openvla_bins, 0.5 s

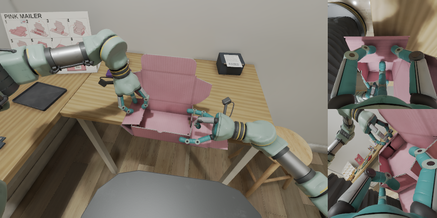R 82 41 559, -96 -18 20, 8 52 85, 95, tips 0 27 99, 61 37 146, -58 34 150. L -106 -14 620, 19 66 73, -32 -66 68, 41, tips 0 32 149, 24 -11 148, -24 -14 147. Base. Head 8 48. Camera 1339, 0 -67 -74

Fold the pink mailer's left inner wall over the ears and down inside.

128 128 128 128 128 128 182 128 127 126 129 125 129 128 128 128 128 127 127 128 128 128 83 128 125 126 128 127 127 128 128 128 128 128 128 128 128
